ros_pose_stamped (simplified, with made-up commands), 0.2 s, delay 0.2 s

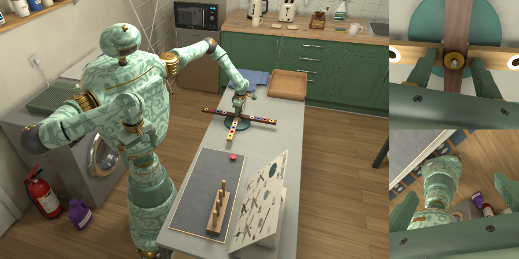R 371 -225 442, 0 0 -100, 0 -100 0, 110. L 222 593 83, -2 1 -100, 26 -96 -1, 52. Base. Camera 994 -567 1127, -54 54 -65, 72 69 -3
right_pose: {position: {x: 0.3708, y: -0.2252, z: 0.4423}, orientation: {x: -1.000, y: 0.000, z: 0.001, w: 0.001}}
right_gripper: {position: 0.1100}
left_pose: {position: {x: 0.2217, y: 0.5930, z: 0.0825}, orientation: {x: -0.991, y: -0.132, z: 0.008, w: 0.006}}
left_gripper: {position: 0.0518}
base: {forward: 0.0000, left: 0.0000, turn_left: 0.000}

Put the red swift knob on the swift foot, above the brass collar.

right_pose: {position: {x: 0.3708, y: -0.2254, z: 0.4425}, orientation: {x: -1.000, y: 0.000, z: 0.001, w: 0.001}}
left_pose: {position: {x: 0.2433, y: 0.5603, z: 0.1176}, orientation: {x: -0.981, y: -0.196, z: 0.005, w: 0.006}}
base: {forward: 0.0002, left: -0.0001, turn_left: 0.000}
